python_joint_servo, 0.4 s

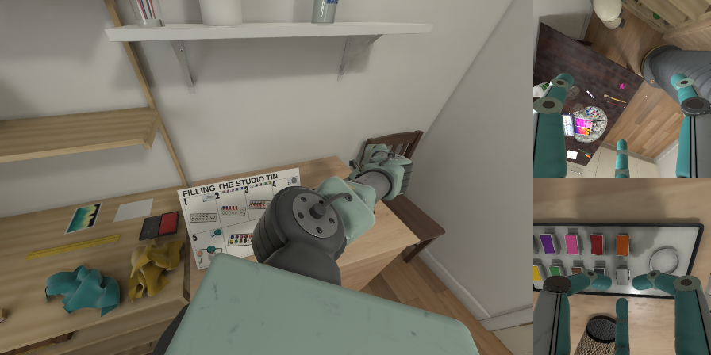R joints 109 132 -125 36 -97 78 -115, -189 -771 39, 10 -3 -99, -99 5 -10, 32, tips 0 -24 132, 21 12 132, -21 12 132. L joints -11 141 10 101 -68 92 -103, 398 389 466, 0 0 -100, 0 -100 0, 142, tips 0 82 147, 71 -41 147, -71 -41 147. Torso joints 441. Base. Head -74 42. Camera 44 -82 684, 20 -71 -67, -96 -27 0
right.servo_j([1.908, 2.296, -2.188, 0.621, -1.686, 1.368, -2.013])
right.gripper.move(0.032)
right.move_thumb(0.000, -0.024, 0.132)
right.move_index(0.021, 0.012, 0.132)
right.move_middle(-0.021, 0.012, 0.132)
left.servo_j([-0.196, 2.464, 0.173, 1.756, -1.192, 1.605, -1.792])
left.gripper.move(0.142)
left.move_thumb(0.000, 0.082, 0.147)
left.move_index(0.071, -0.041, 0.147)
left.move_middle(-0.071, -0.041, 0.147)
torso.move(0.441)
base.move(0.000, 0.000, 0.000)
head.move(-1.300, 0.734)

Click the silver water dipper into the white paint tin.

right.servo_j([1.884, 2.304, -2.173, 0.651, -1.682, 1.366, -1.997])
right.gripper.move(0.033)
right.move_thumb(0.000, -0.024, 0.133)
